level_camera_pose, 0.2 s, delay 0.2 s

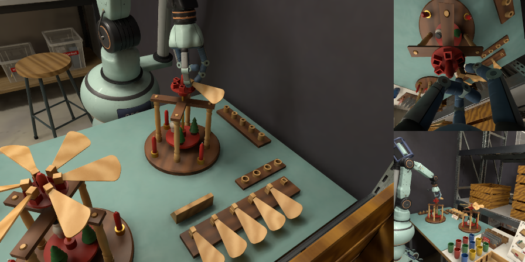R -6 365 692, 10 98 -18, 79 -19 -59, 31, tips 0 29 102, 18 11 147, -18 10 146. Base. Camera 1432, 2 62 78, 100 -4 0
R499591423510598482579481441031t500500500i500500500m500500500 B500500500

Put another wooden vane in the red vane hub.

R499585423510598482579481441031i500500499
